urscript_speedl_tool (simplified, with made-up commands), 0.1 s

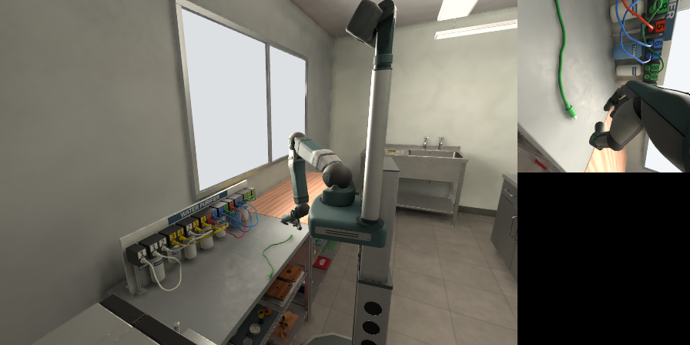R 173 689 1362, 31 78 55, -88 1 48, 16, tips 17 25 106, 17 68 108, 6 43 74. Base. Camera 768, -1 25 97, 100 4 0

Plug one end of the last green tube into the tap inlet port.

speedl(in_tool([0.108, -0.005, 0.119, 0.00, 0.00, 0.00]), a=5)
rq_move(232)
set_thumb([-0.010, -0.058, 0.030])
set_index([-0.019, 0.056, 0.029])
set_middle([0.010, 0.000, 0.020])
set_base([0.000, 0.000, 0.00])
